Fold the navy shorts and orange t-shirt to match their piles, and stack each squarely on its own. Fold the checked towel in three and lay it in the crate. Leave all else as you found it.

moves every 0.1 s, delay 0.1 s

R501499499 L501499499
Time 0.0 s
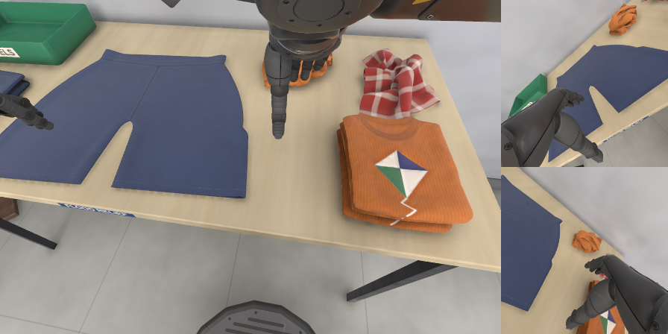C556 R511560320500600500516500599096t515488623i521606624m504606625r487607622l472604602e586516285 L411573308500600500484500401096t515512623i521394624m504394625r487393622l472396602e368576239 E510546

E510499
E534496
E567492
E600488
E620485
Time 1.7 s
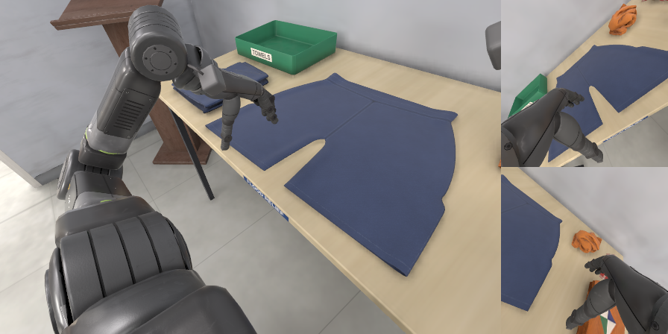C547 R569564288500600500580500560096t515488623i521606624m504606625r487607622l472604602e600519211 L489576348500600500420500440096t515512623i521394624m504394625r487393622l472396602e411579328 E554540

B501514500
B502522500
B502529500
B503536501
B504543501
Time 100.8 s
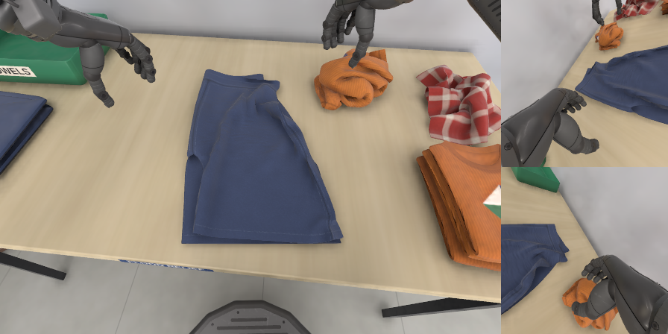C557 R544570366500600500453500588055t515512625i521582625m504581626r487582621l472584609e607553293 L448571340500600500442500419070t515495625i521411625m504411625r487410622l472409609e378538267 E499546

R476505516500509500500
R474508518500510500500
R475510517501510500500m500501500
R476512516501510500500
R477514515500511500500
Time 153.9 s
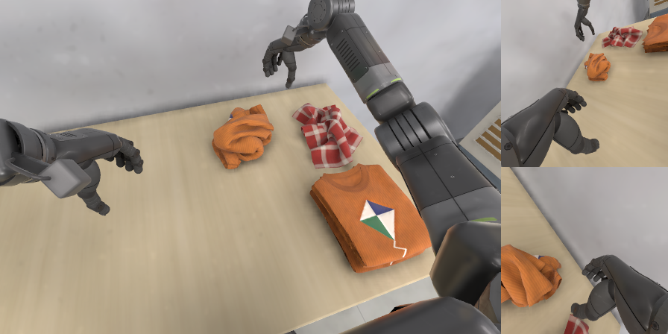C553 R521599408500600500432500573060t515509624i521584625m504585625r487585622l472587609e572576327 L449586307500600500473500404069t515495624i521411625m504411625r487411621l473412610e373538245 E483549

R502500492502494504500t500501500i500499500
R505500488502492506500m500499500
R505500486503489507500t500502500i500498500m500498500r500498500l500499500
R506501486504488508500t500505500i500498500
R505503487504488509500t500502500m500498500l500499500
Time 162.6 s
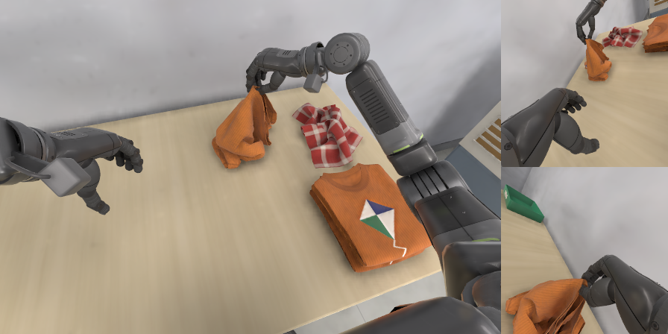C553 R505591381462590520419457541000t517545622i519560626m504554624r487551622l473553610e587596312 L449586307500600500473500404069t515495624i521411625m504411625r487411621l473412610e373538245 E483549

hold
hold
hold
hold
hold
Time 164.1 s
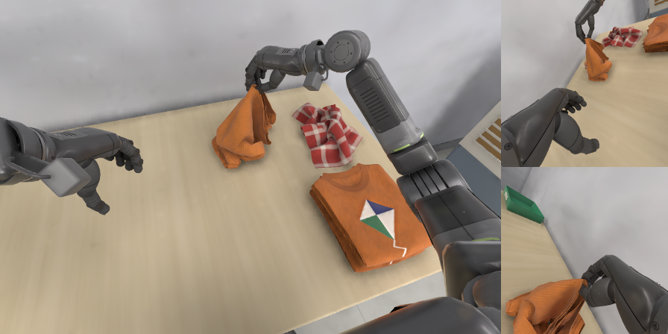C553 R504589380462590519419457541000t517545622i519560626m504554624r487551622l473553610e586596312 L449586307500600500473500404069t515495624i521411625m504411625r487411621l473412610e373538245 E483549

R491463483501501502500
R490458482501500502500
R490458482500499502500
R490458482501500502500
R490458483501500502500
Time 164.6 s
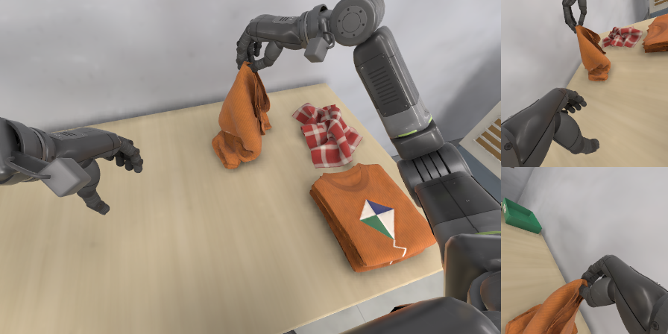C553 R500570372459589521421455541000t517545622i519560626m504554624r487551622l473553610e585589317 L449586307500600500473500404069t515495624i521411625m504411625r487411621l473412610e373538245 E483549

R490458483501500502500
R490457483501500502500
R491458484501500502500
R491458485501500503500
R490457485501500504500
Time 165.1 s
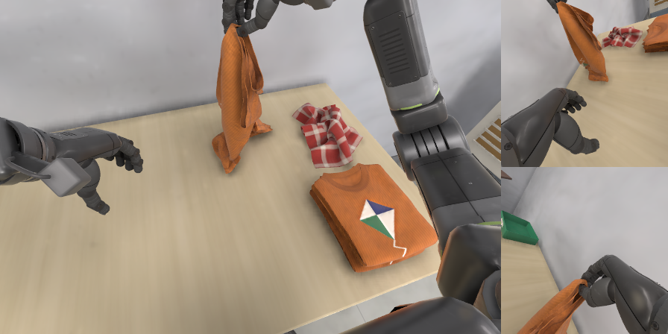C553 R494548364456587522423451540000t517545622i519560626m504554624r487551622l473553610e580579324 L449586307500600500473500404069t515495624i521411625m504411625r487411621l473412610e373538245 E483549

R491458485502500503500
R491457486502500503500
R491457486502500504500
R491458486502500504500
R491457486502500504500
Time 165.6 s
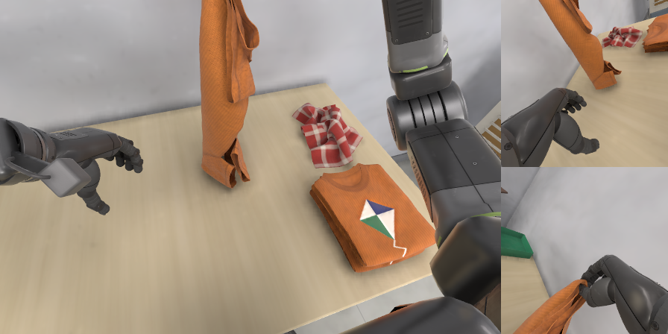C553 R489526357451584525426445538000t517545622i519560626m504554624r487551622l473553610e572566329 L449586307500600500473500404069t515495624i521411625m504411625r487411621l473412610e373538245 E483549

R490456486502500504500
R491457487502500504500
R491457487502500504500m500493497
R491457488502500503500
R491456488502500504500l500499500
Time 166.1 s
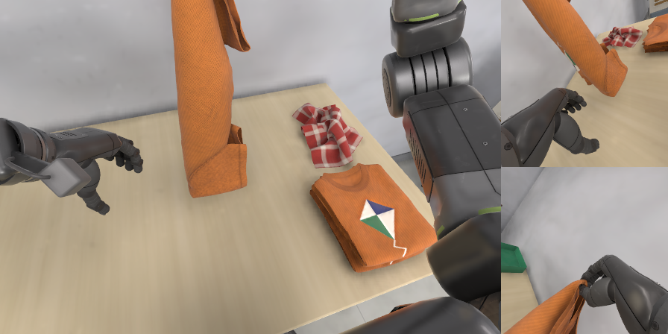C553 R484504351446579527430439537000t517545622i519560626m504554624r487551622l473553610e564551332 L449586307500600500473500404069t515495624i521411625m504411625r487411621l473412610e373538245 E483549

R491457488502500504500
R492461489502500503500r500499500
R494466491502500503500
R496474493
R497482495501500502500
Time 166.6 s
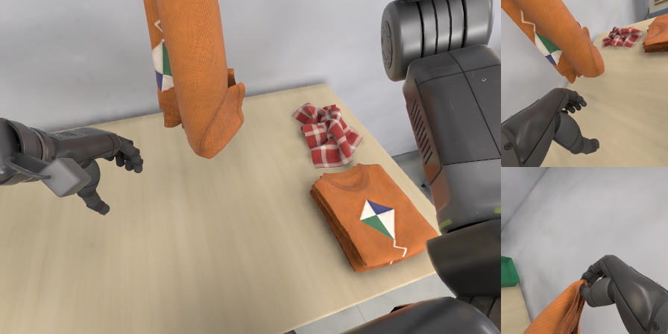C552 R479484346442575530433434535000t517545622i519560626m504554624r487550622l473552610e556535330 L449586307500600500473500404069t515495624i521411625m504411625r487411621l473412610e373538245 E483549

R499490497
hold
hold
hold
hold
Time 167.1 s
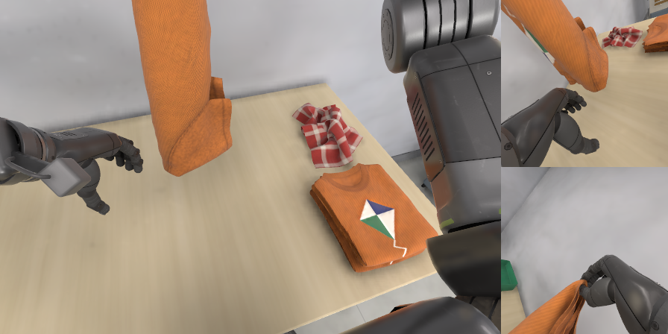C553 R478480345441575530434434534000t517545622i519560626m504554624r487550622l473552610e555531329 L449586307500600500473500404069t515495624i521411625m504411625r487411621l473412610e373538245 E483549

hold
hold
R502499499
hold
hold
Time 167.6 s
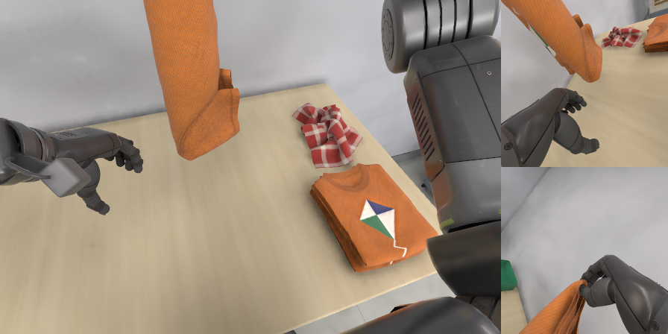C553 R479480345441575530434433534000t517545622i519560626m504554624r487550622l473552610e555531330 L449586307500600500473500404069t515495624i521411625m504411625r487411621l473412610e373538245 E483549

hold
hold
E504493
E514471
E529442
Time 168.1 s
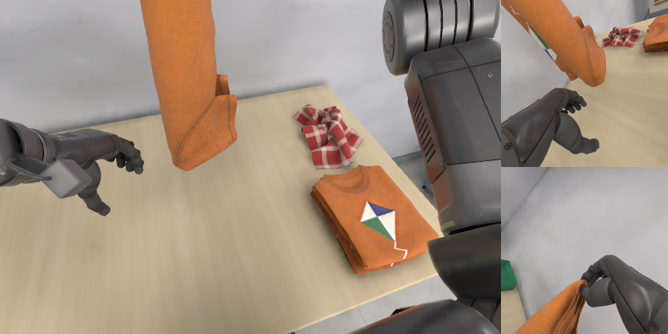C552 R480481345441575530434433535000t517545622i519560626m504554624r487550622l473552610e555532329 L450586307500600500472500404069t515495624i521411625m504411625r487411621l473412610e373538246 E483548

E540420
E541418
E531438
hold
hold
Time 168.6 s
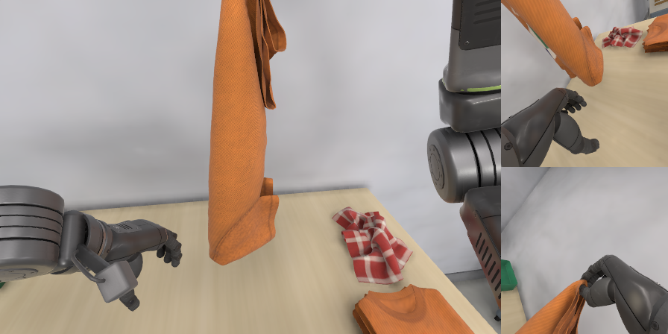C532 R500488344447575540441433546000t517545622i519560626m504554624r487550622l473552610e572539315 L463593312500600500456500410069t515495624i521411625m504411625r487411621l473412610e378545264 E493528

hold
hold
hold
hold
hold
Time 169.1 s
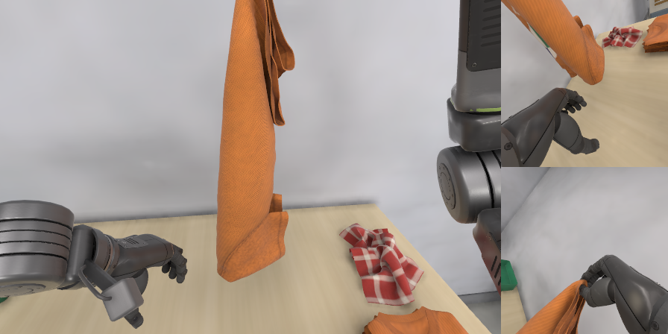C530 R502488344448575541442433546000t517545622i519560626m504554624r487550622l473552610e573539314 L465593312500600500455500411069t515495624i521411625m504411625r487411621l473412610e378545266 E494526

hold
hold
hold
hold
hold
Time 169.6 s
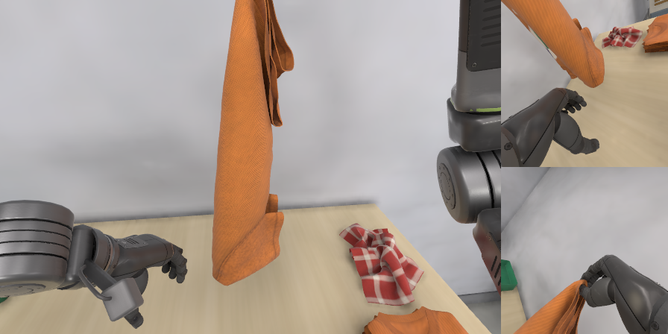C530 R502488344448575541442433546000t517545622i519560626m504554624r487550622l473552610e573539314 L465593312500600500454500411069t515495624i521411625m504411625r487411621l473412610e378545266 E494526

hold
hold
hold
hold
hold
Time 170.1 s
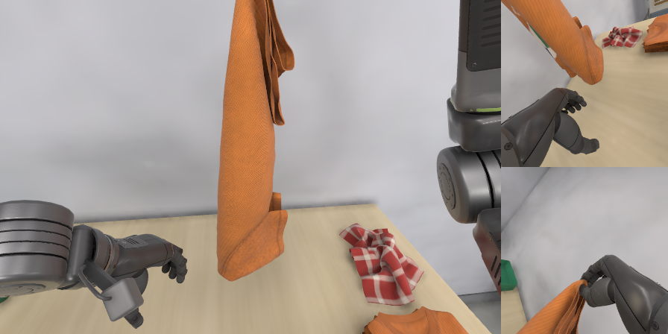C530 R502488344448575541442433546000t517545622i519560626m504554624r487550622l473552610e573539314 L465593312500600500454500411069t515495624i521411625m504411625r487411621l473412610e378545266 E494526

hold
hold
hold
hold
hold
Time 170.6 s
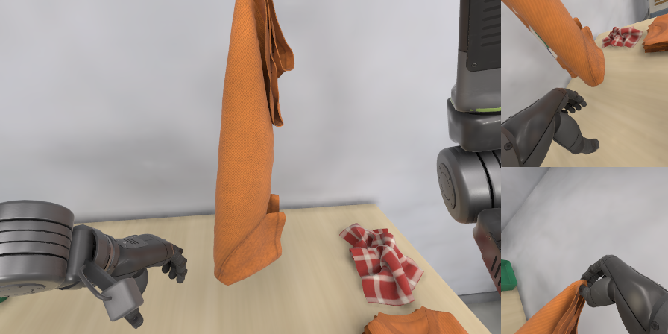C530 R502488344448575541442433546000t517545622i519560626m504554624r487550622l473552610e573539314 L465593312500600500454500411069t515495624i521411625m504411625r487411621l473412610e378545266 E494526

hold
hold
hold
hold
hold
hold
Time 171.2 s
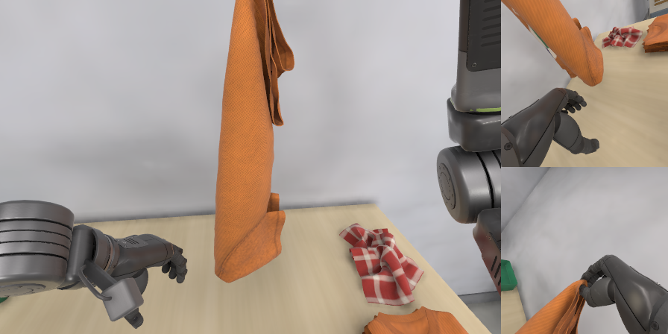C530 R502488344448575541442433546000t517545622i519560626m504554624r487550622l473552610e573539314 L465593312500600500455500411069t515495624i521411625m504411625r487411621l473412610e378545266 E494526

hold
hold
hold
hold
hold
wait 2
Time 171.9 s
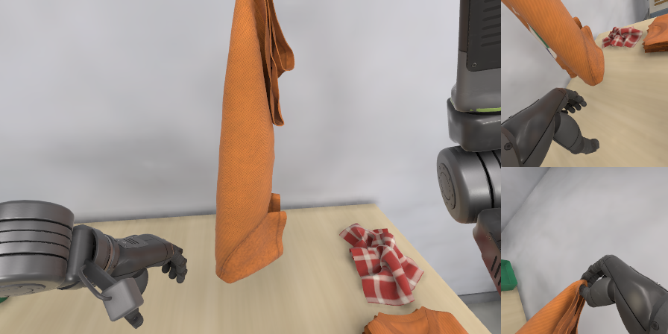C530 R502488344448575541442433546000t517545622i519560626m504554624r487550622l473552610e573539314 L465593312500600500454500411069t515495624i521411625m504411625r487411621l473412610e378545266 E494526

hold
hold
hold
R501500499499503499500 L500498500499499498500
R502502499498506499500 L500496501499498497500l499497499
R502503499497509498500 L499495502498496495500
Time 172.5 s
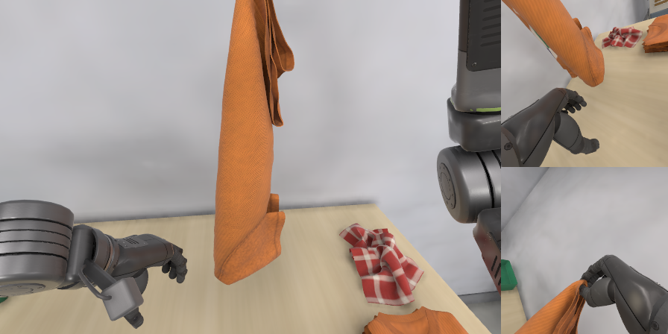C530 R502489344449575541442434548000t517545622i519560626m504554624r487550622l473552610e573539314 L465593312501600499455500411069t515495624i521411625m504411625r487411621l473412610e378546266 E494526

R503505500495512497500 L499494503498495493500t500499500i500501500r500501500
R502505501495513496500 L498493504498495492500m500501500
R502505501495513496500 L498493504498495492500m501500500l499498499
R502505501495513497500 L499493503497495492500t500495500i500503500m500502500r500501500
R503505501494513497500 L499494503497495492500t500498500i500501500r500501500l499499500
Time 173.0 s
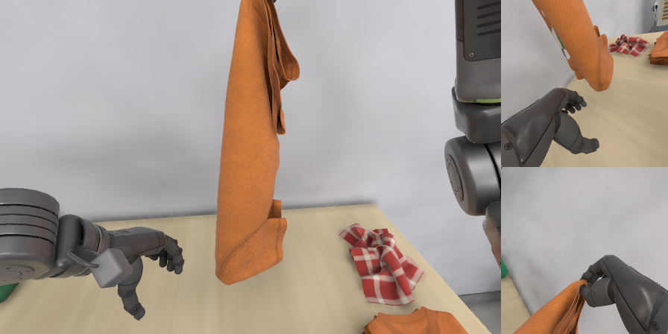C530 R503492345462581544450442564000t517545622i519560626m504553624r487550622l473552610e573534313 L464591314513599496462501407068t515495624i521412625m504411625r487411621l473412610e376547263 E494526

R504506501494513496500 L499494503497495492500t500496500i500503500
R504505501495513496500 L499493503498495492500t499500500i500501500r500502500
R503506500495513496500 L499493503498494492500t500501500m500501500l500498499
R503505500495513496500e497485494 L499494503498495492500t500501500m500502500l500501500
R503506500495513497500e501483492 L499494503497495492500
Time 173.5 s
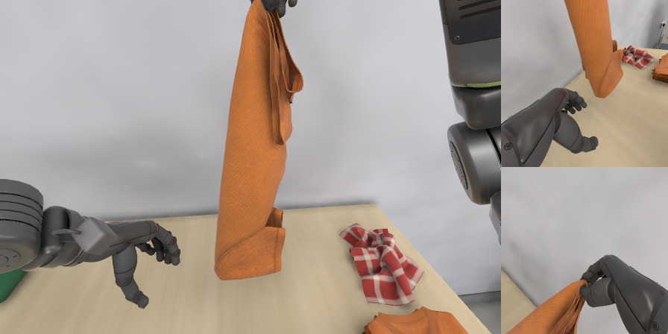C530 R505496347478588543463452580000t517545622i519560626m504553624r487550622l473552610e570529311 L464588316528596494472502404063t515492624i521415625m504413625r487413621l472411609e373550259 E494526

R504506500495513498500e503482491 L499494503497495492500i500501500m501500500r500501500l500499499
R505506500495513499500e503484491 L500494503498495492500t500499500m500501500
R505506501496514500500e502484491 L500494503498495492500t500499500r500501500
R505507501496514500500e501486492 L499494503498495492500t500495500i500503500m500502500r500501500l499497499
R504506500496514501500e500487492 L499494503498495492500t500499500i500501500m500501500
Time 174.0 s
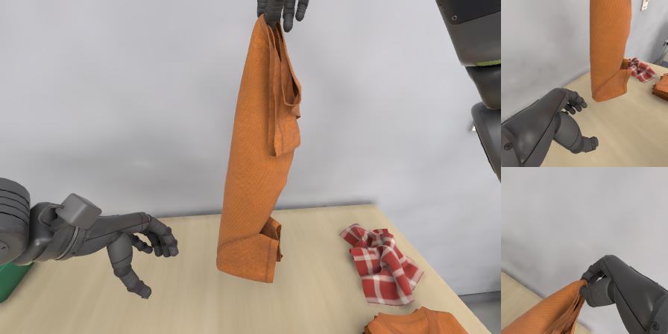C530 R507500348492592538485461591000t517545622i519560626m504553624r487550622l473552610e571519306 L464585319544589492481501402061t515491624i521415625m504415625r487414621l474416611e371552255 E494526

R505506500497514501500e500486491 L500494503498495492500
R505507500497513501500e499486491 L500495502499495492500t500501500r500501500
R505507500496514501500t502522489e498486491 L501494502500495492500
R505507500496514501500e495487492 L502495502500495491500
R505507501496514500500e494487491 L502495502501495491500
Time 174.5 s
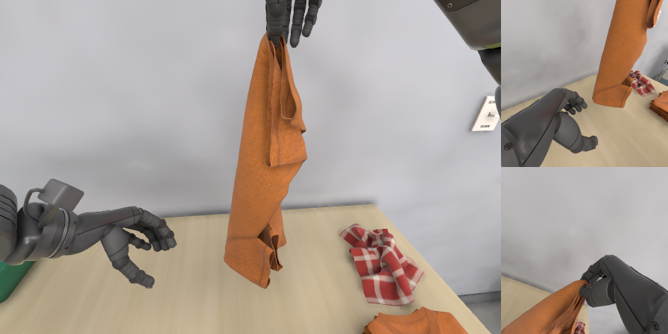C530 R509505348499594533507467594000t517545622i519560626m504553624r487550622l473552610e571513302 L464582321556582495490501401059t515490624i521417625m504416625r487415621l473416611e370553253 E494526

R505507501496514500500e494488491 L502495502501495492500m500501500l499497499
R505506500496514501500e493489492 L503494502500495492500
R506507500496514501500e493489492 L504494503500495491500
R506507501496513501500e493490492 L505495503500495491500
R506507501497513501500e491490493 L506495502500496492500t500499500r500501500l499497499
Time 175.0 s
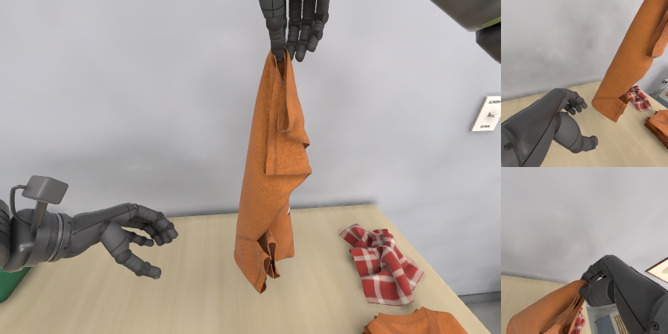C530 R511509349506597525531474591000t516545622i519560626m504554625r487550622l473552610e568507298 L465579323569572501499502400059t515490624i521417625m504416625r487416621l473417611e369555250 E494526

R506507501497514501500e490489491 L506495502500496492500
R505507500496514501500e489488490 L506495503501495491500
R505506500496514501500e487488489 L506495503501495491500
R505506500496514501500e487489489 L507495502500495492500t500499500i500501500l499494498
R506506500497514501500e487490490 L507495502500495492500m500501500l499497499
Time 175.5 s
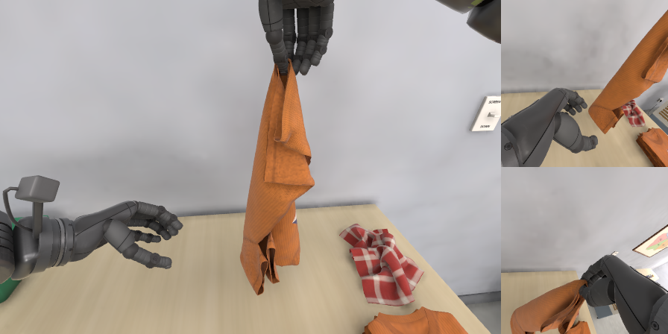C530 R513513349510598517554481582000t516545622i519560626m504554625r487550622l473552610e563501293 L468577325579560508508503400058t515489624i521417625m504417625r487416621l473418611e369557249 E494526

R506505500498514502500e488491491 L507496503500495492500l499497499
R506506500499514503500e488492492 L507496504500495491500l499497499
R506506500499514503500e488494492 L507496503500495491500r500501500l499497498
R506506500499514503500e487495493 L507496503501495491500l499497498
R505505499498514502500e485495493 L508496503501496492500l499497498
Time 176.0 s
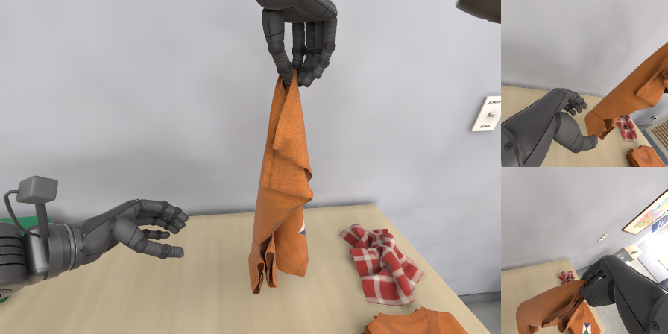C530 R516517350510599510574486566000t516545622i519560626m504554625r487550622l473552610e557497288 L471575327587547515517500401056t515489624i521417625m504417625r487417621l473418611e369560251 E494526

R505505500498514502500e485496493 L508496504502496492500l499497498
R505506500499514503500e485496494 L509497504502495491500l499497498
R506506500499514503500e485498495 L510497504502495491500l499497498
R506505500499514503500e484498495 L510496505503496491500l499497498
R506506499498514503500e482499495 L511497505503496492500l499497498
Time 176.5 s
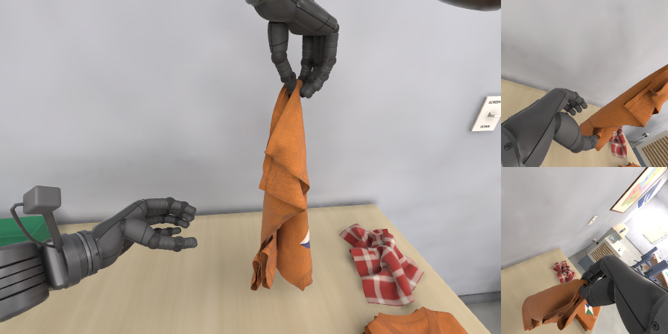C530 R518521350507600505589492545000t516545622i519560626m504554625r487550622l473552610e549495285 L475573330591533524525500403056t515489624i521417625m504417625r488417621l473418611e371567255 E494526

R505505499498514503500e481500495 L512497505502495492500l499497498
R505505499499514502500e481502496 L512497505502495492500l499496498
R505505500499514502500e481503497 L513497505503496491500l499496498
R505505499499512502500e485503498 L513498505503496492500l499496498
R504503499500507502500e493501499 L511498504502496494500l499496498
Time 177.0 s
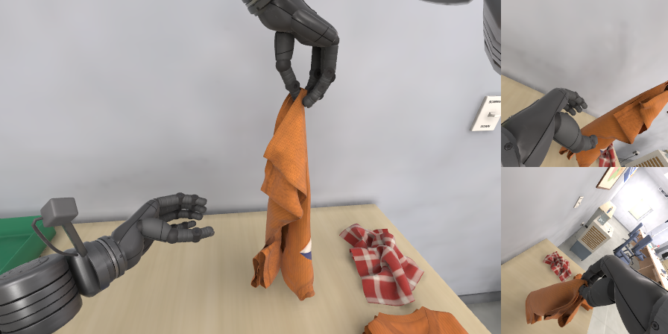C530 R520524350503600501598497521000t516545622i519560626m504554625r487550622l473552610e540495283 L481571334593517532533500405056t515489624i521417625m504417625r488417621l473419611e376577261 E494526

R504503498501504501500 L508499503501497495500l499497498e510520507
R505502498501503501500 L506498501501498496500l499497498e508519503
R503501498500502501500 L504499500l500497498
Ll499496498
Ll499496498
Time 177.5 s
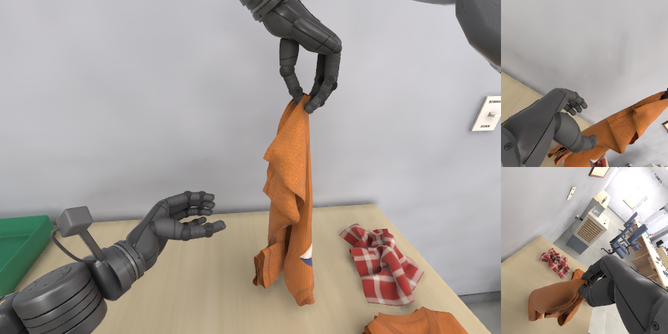C530 R521526350501600501599499513000t516545622i519560626m504554625r487550622l473552610e539495282 L484570336593508537537500407056t515489624i521417625m504417625r488417621l473419611e380586265 E494526

Ll499496498
R502499498 L501499499l499496498
Ll499497498
L502498499l499497498
L504498499l499497498
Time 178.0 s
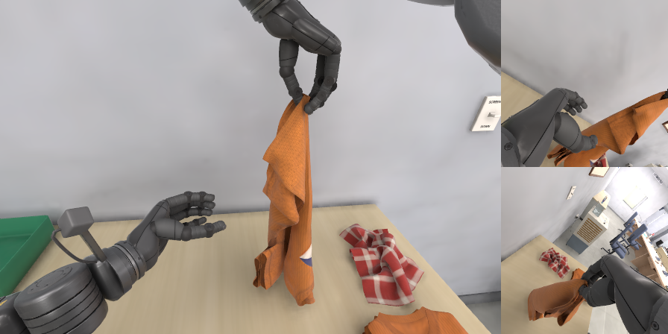C530 R521526350501600501599499513000t516545622i519560626m504554625r487550622l473552610e539495282 L484570336593509537537500407056t515489624i521417625m504417625r488417621l473418611e380586265 E494526

L504498499l499496498
Ll499496498
Ll499496498
Ll499496498
Ll499497498
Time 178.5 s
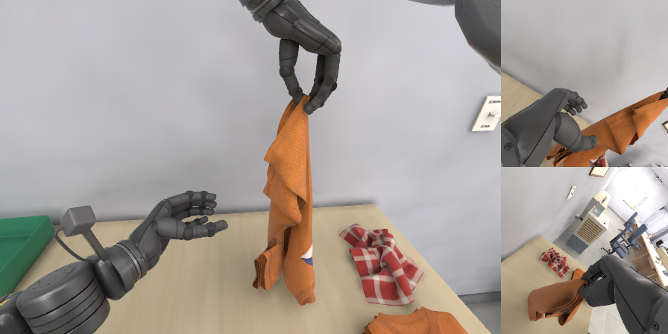C530 R521526350501600501599499513000t516545622i519560626m504554625r487550622l473552610e539495282 L485570336593509537537500407056t515489624i521417625m504417625r488417621l473419611e381586265 E494526

Ll499497498
Ll499497498
Ll499496498
Ll499496498
Ll499496498
Ll499496498
Ll499496498
Ll499497498
Ll499497498
Ll499497498
Ll499496498
Ll499496498
Ll499496498
Ll499497498
Ll499497498
Li500501500
R501498499500499500500 Ll499496498
R500497500499496500500 L501498498t500499500m500501500r500501500l499493498
R500497500499493500500e506499501 L501498498500501500500l499497498
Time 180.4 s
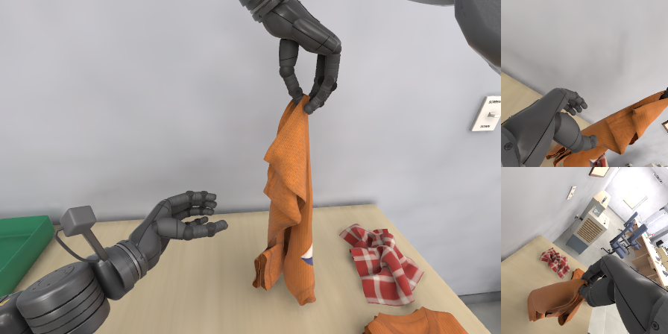C530 R521526350501600501599499513000t516545622i519560626m504554625r487550622l473552610e539495282 L485570336593509537537500407056t515489624i521418625m504417625r488417621l473419611e381586266 E494526

R501498500500490500500 L501497498i500501500l499493498
R501499499500488500500e517496500 L501497499500501500500m500501500l499499498
R501498499500488500500 L501496498t500499500i500501500m500501500r500501500l499493498
R501498499500488501500e519499503 L501497499500501500500t500495500i500502500m500502500l500501499
R500498499500488501500 L500497499t500499500i500501500r500501500l500499499
